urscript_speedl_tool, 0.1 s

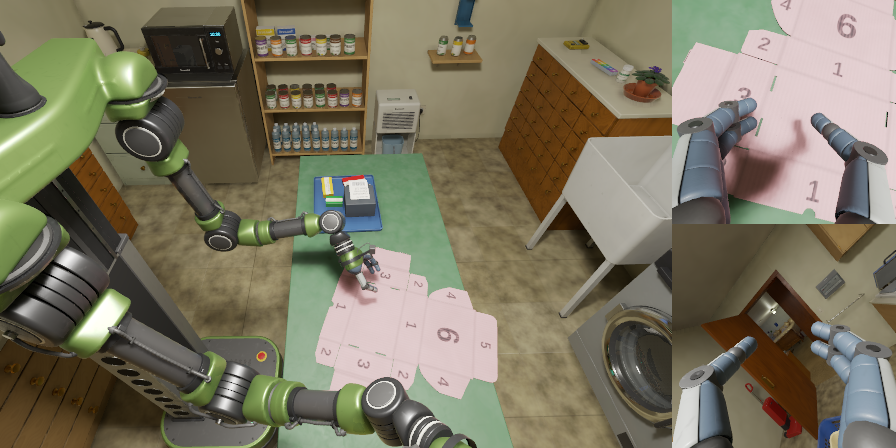R 143 499 -55, 5 -26 -96, -76 62 -21, 60, tips 0 -39 145, 12 38 147, -12 38 147. L 111 948 615, 61 78 -10, -9 -6 -99, 59, tips 0 39 145, 12 -38 147, -12 -38 147. Base. Camera 1870, -1 74 67, 100 1 0

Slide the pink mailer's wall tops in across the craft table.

speedl(in_tool([-0.177, -0.028, -0.144, 0.56, -0.42, -0.17]), a=5) # right
rq_move(133) # right
set_thumb([0.000, 0.000, 0.000]) # right
set_index([0.000, 0.000, 0.000]) # right
set_middle([0.000, 0.000, 0.000]) # right
speedl(in_tool([0.027, -0.014, 0.043, 0.00, 0.00, 0.00]), a=5) # left
rq_move(134) # left
set_thumb([0.000, 0.000, 0.000]) # left
set_index([0.000, 0.000, 0.000]) # left
set_middle([0.000, 0.000, 0.000]) # left
set_base([0.000, 0.000, 0.00])
